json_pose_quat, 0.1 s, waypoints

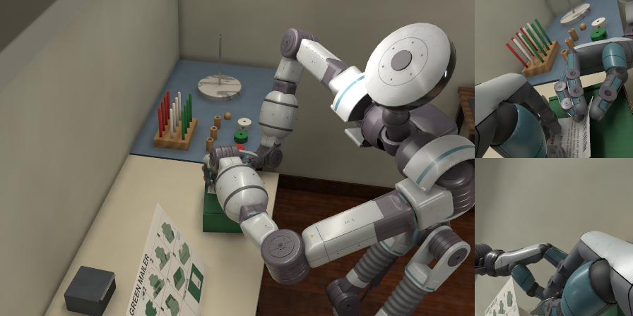R 419 -428 925, 55 83 0, 78 -52 35, 2, tips 22 45 153, 30 65 155, 6 69 154. L 491 -422 904, 1 -6 -100, -2 100 -6, 18, tips 21 -39 153, 30 -78 155, 6 -78 154. Base. Camera 1076 1097 2243, -32 -73 -60, -92 38 3
{"right": {"position": [0.419, -0.428, 0.925], "rotation": [0.217, -0.553, -0.441, -0.673], "gripper": 0.002, "thumb": [0.022, 0.045, 0.153], "index": [0.030, 0.065, 0.155], "middle": [0.006, 0.069, 0.154]}, "left": {"position": [0.491, -0.422, 0.904], "rotation": [0.003, -0.011, 0.999, -0.030], "gripper": 0.018, "thumb": [0.021, -0.039, 0.153], "index": [0.030, -0.078, 0.155], "middle": [0.006, -0.078, 0.154]}, "base": [0.000, 0.000, 0.000]}

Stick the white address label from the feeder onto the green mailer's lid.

{"right": {"position": [0.420, -0.429, 0.925], "rotation": [0.216, -0.553, -0.439, -0.674], "gripper": 0.023, "thumb": [0.022, 0.033, 0.153], "index": [0.030, 0.078, 0.154], "middle": [0.006, 0.077, 0.154]}, "left": {"position": [0.492, -0.423, 0.895], "rotation": [0.004, -0.011, 0.999, -0.034], "gripper": 0.019, "thumb": [0.021, -0.039, 0.154], "index": [0.029, -0.078, 0.155], "middle": [0.006, -0.078, 0.155]}}
